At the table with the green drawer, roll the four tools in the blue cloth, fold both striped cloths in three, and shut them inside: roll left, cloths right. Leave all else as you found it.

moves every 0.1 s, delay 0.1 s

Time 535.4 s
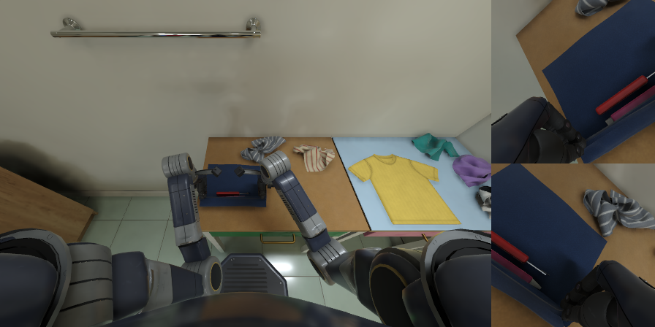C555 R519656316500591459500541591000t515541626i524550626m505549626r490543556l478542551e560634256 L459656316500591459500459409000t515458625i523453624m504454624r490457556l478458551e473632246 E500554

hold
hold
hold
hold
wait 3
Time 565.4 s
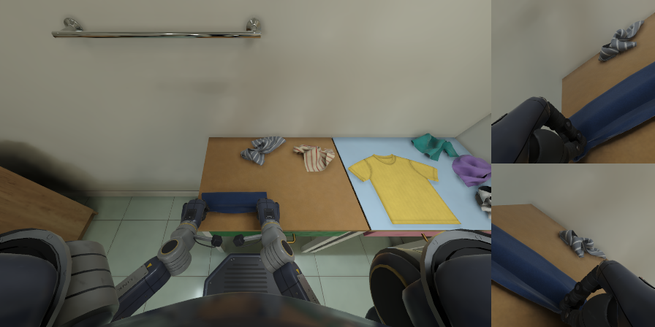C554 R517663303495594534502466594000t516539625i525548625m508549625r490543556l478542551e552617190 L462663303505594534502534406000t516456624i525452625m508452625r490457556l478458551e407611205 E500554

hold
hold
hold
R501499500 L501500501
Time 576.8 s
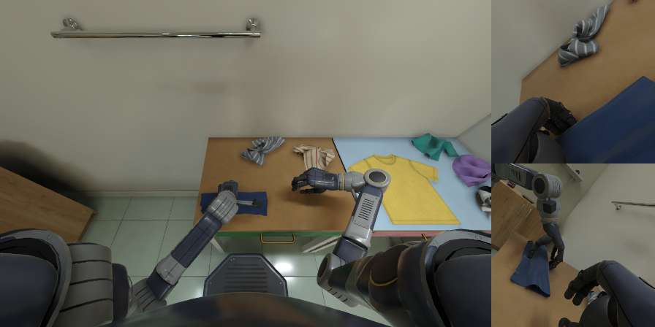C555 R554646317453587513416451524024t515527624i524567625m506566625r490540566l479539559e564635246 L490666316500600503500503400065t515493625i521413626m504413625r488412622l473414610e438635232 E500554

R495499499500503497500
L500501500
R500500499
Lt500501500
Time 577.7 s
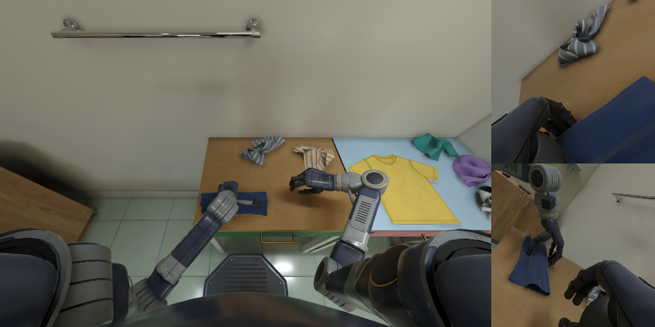C555 R552647317457589514415454528024t515527624i524567625m506566625r490540566l479539559e562635244 L490666317500600503500503400061t515492624i521416626m504417625r488416622l473417611e439635232 E500554

Li500505500m500505500r500505500
Lt500495500i500505500m500505500r500505500
Li500505500m500505500r500505500l500503499
Lt501495500i500505500m500505500r500505500l500506500
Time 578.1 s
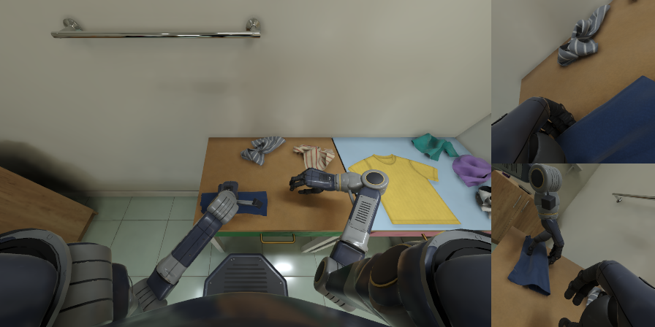C555 R552647317457589514415454528024t515527624i524567625m506566625r490540566l479539559e562635244 L490666317500600503500503400054t514490624i521421626m504422626r488421622l472415609e439635232 E500554

Lt501495500i500506500m500506500r500505500l500506500
Lt501499500m500506500r500506500l500507500
Li500506500m500506500r500506500l500506500
Li500507499m500507499r500506499l500506500
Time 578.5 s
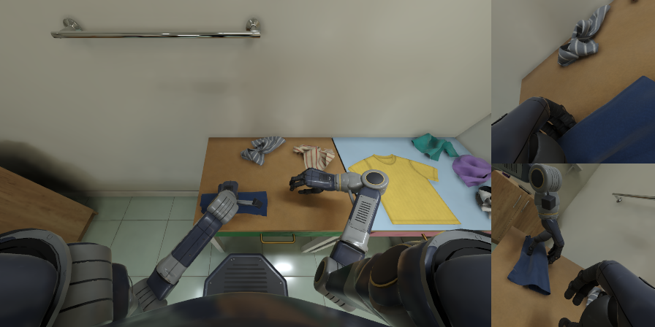C555 R552647317457589514415454528024t515527624i524567625m506566625r490540566l479539559e562635244 L490666317500600503500503400051t515492624i521425626m504426626r488427622l472424609e439635232 E500554

Lt500498500i500507499m500507499r500506499l500506500
Lt499498500i500507499m500507499r500506499l500506500
Lr500505500l500505500
Lt499496500i500505500m500506499r500505500l500505500
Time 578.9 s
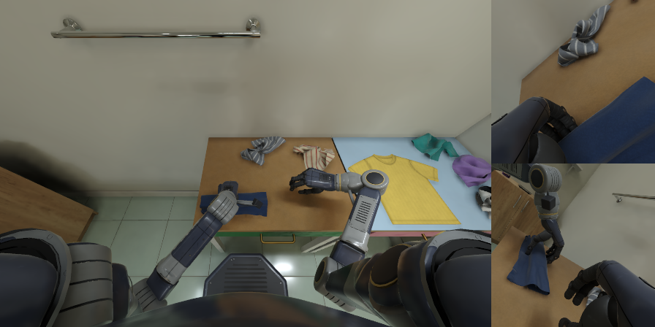C555 R552647317457589514415454528024t515527624i524567625m506566625r490540566l479539559e562635244 L490666317500600503500503400051t515497624i521430625m504431626r488432622l472431609e438635232 E500554

Lt500496500i500505500m500506499r500505500l500505500
Li500506500r500506500l501505500
Li500507499m500501499r500507499l501505500
Lt499492500i500504499m500502499r500505499l500501500
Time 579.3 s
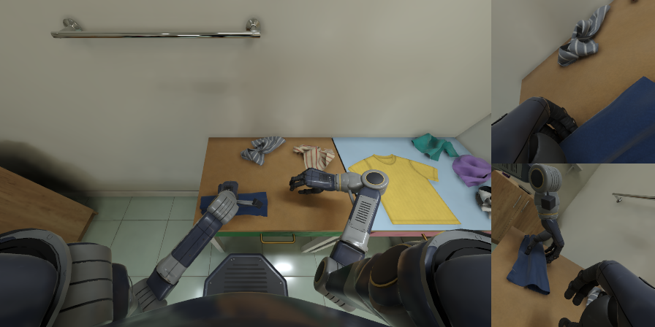C555 R552647317457589514415454528024t515527624i524567625m506566625r490540566l479539559e562635244 L490666317500600503500503400050t516498624i521432626m504434626r487435623l472437609e438635232 E500554

Lt499484500i500508498m500504499
Lt500476499i500512497m500506498r501505498
Lt500473498i500513496m500507498
Lt500474498i499514496m500507498l500502500
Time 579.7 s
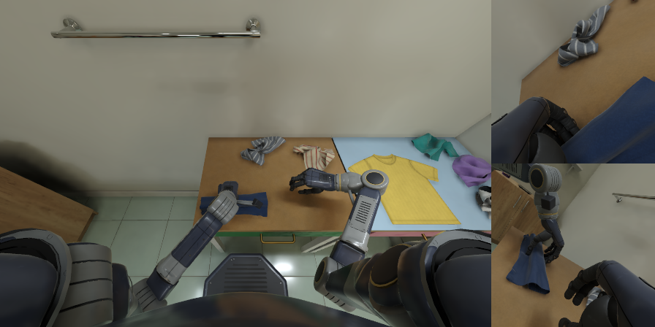C555 R552647317457589514415454528024t515527624i524567625m506566625r490540566l479539559e562635244 L490666317500600503500503400043t516493624i521434626m504435625r487437622l472438609e438635232 E500554

Lt500478497i499514496m501508498l500505500
Lt500480497i499514497m501508499l500505500
Ll501504500
Lt500479497i499515496m500509498l501503500
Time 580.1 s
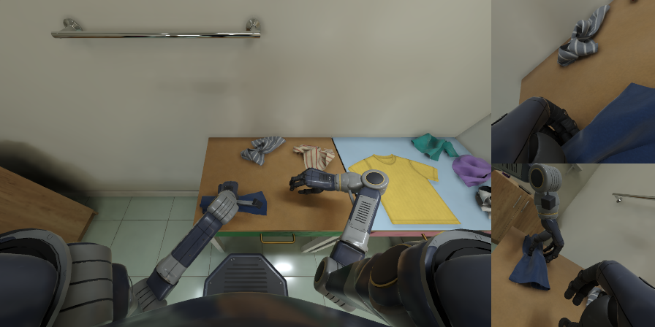C555 R552646317457589514415454528024t515527624i524567625m506566625r490540566l479539559e562635244 L490666317500600503500503400034t516486624i521437626m504438625r488438622l472442609e438635232 E500554

Lt501478497i499516495m500510497l500503500
L499500499
Li500516495l500502500
Lt501477496m501510496
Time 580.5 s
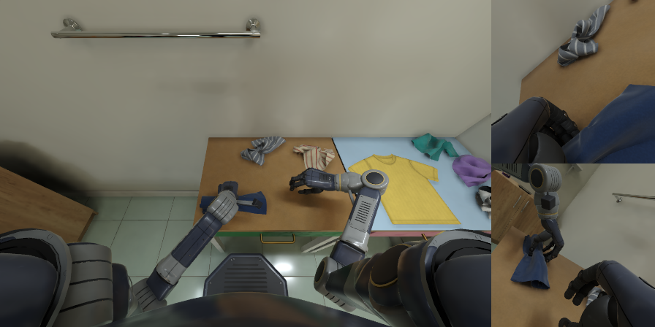C555 R552647317457589514415454528024t515527624i524567625m506566625r490540566l479539559e562635244 L490666317500600503500503400031t516485624i520439626m504439626r488438621l472446609e438635232 E500554

hold
Li499516495m500510496l500501500
L500499500m500511496
L500498500t500477496l500501500
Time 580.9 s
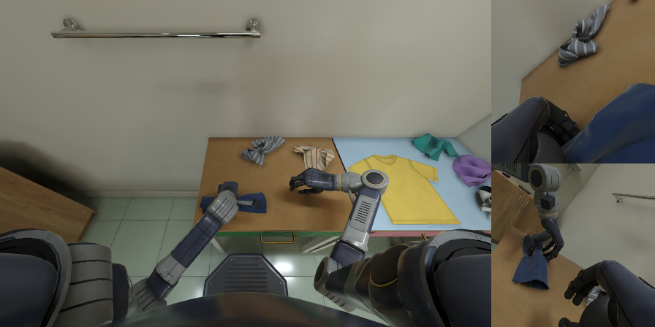C555 R552646317457589514415454528024t515527624i524567625m506566625r490540566l479539559e562635244 L490666317500600503500503400031t516485624i522439627m504440626r488438621l472447609e438634232 E500554

L500496500
L500493499499500500500
L500491499t501476496i499517494m500511496l500501500
L499491500499500500500
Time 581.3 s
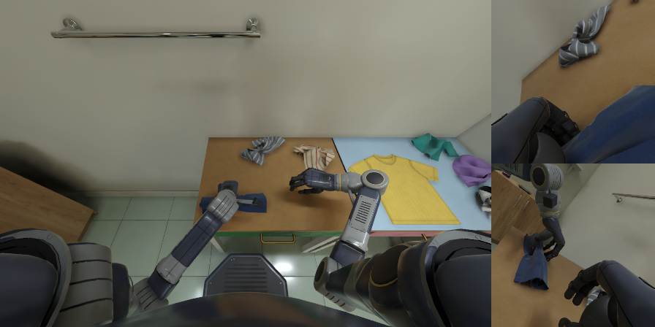C555 R552646317457589514415454528024t515527624i524567625m506566625r490540566l479539559e562635244 L490664316500600502500502400031t516485624i521439627m504440627r488438621l472448609e439635232 E500554

L500491500498500500500
L500491499497500500500
L500491500496500500500t500479497i498516495l500501500
L499492501494500500500t500482498i498515496m501511496r500501500
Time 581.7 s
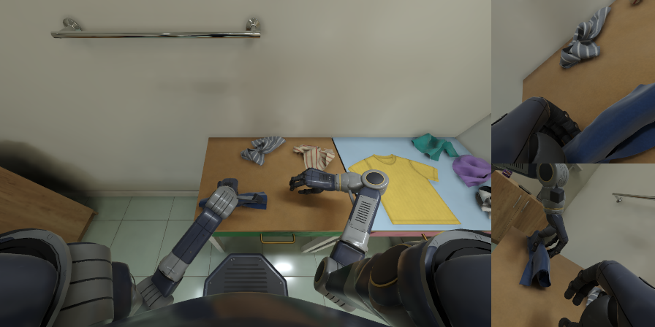C555 R552646317457589514415454528024t515527624i524567625m506566625r490540566l479539559e562635244 L490660316500600498500498400031t516485624i522439627m503440627r488438621l472449609e442635233 E500554

L499492502492500500500t500481498
L500492502490500500500
L500493501490500500500i499516495r500502499l501501500
L500493501491500500500t500480497m501511495
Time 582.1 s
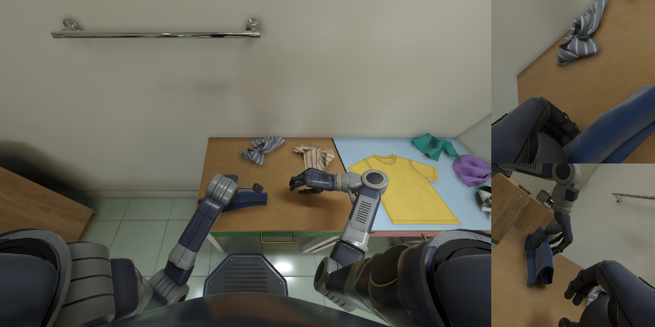C555 R552646317457589514415454528024t515527624i524567625m506566625r490540566l479539559e562635244 L490657317500599485500485401032t516486624i521439628m503440628r488438622l472450609e451636238 E500554

L500492502491500500500t500479497
L499492502491500500500e526497515
L499493502491500500500t500480497r500501500
L500493501491500500500t500479497
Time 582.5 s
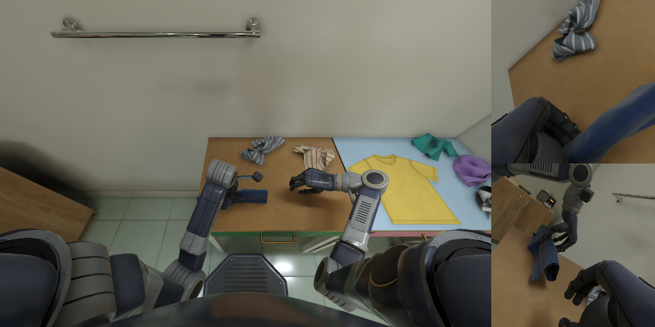C555 R552646317457589514415454528024t515527624i524567625m506566625r490540566l479539559e562635244 L490654318500596472500472404031t516486624i521439628m503440628r488439621l473450609e461635244 E500554

L499493501490500500500
L499493502490500500500r500502499
L500493502491500500500
L500494501492500500500
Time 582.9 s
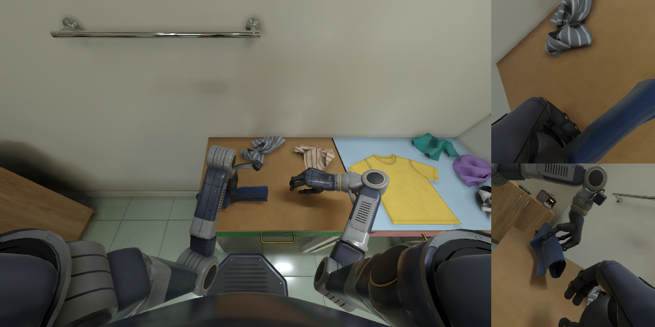C555 R552646317457589514415454528024t515527624i524567625m506566625r490540566l479539559e562635244 L490651318500591458500458409031t516486624i521439628m503440628r487439621l473450609e470632251 E500554

L499495501494500500500r500501500
L499496500496500500500
Lt500480497
L499499499499500500500t500479497r500502499
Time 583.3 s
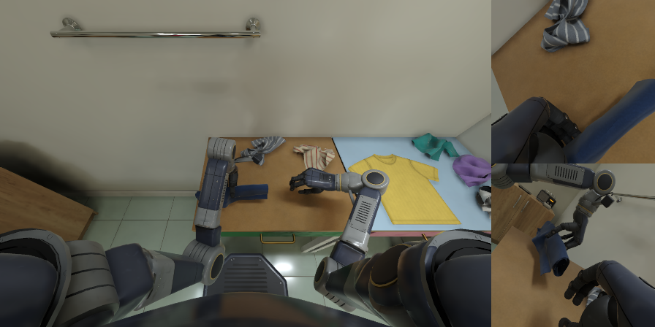C555 R552646317457589514415454528024t515527624i524567625m506566625r490540566l479539559e562635244 L490649318500587450500450413031t516486624i521439628m503440628r487439622l473450609e474630256 E500554

Lt500480497
Lt500479497
Lt500480497
hold
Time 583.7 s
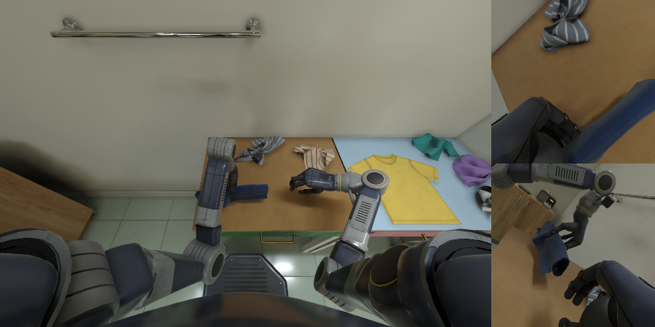C555 R552646317457589514415454528024t515527624i524567625m506566625r490540566l479539559e562635244 L490649318500586450500450414031t516486624i521439628m503440628r487439621l473450609e474630256 E500554

hold
hold
hold
hold
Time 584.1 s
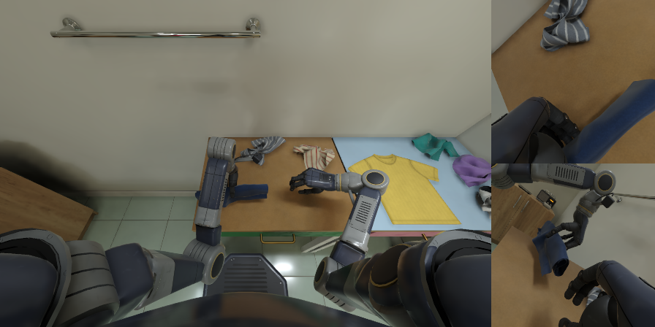C555 R552646317457589514415454528024t515527624i524567625m506566625r490540566l479539559e562635244 L490649318500586450500450414031t516486624i521440627m504441628r487439621l473450609e474630256 E500554

hold
hold
hold
hold
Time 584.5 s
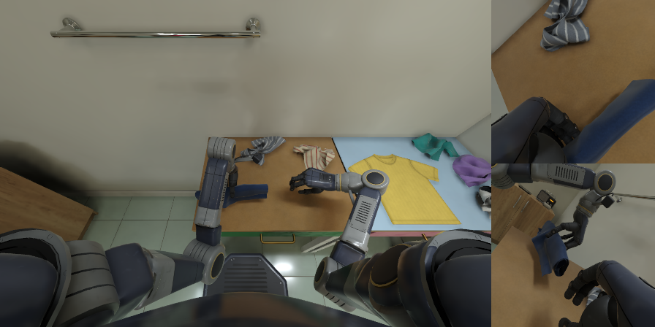C555 R552646317457589514415454528024t515527624i524567625m506566625r490540566l479539559e562635244 L490649318500586450500450414031t516486624i521440628m504441628r487439621l473450609e474630256 E500554

hold
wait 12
L499499501501501500500
L499499502503503500500
L498498504505506499500
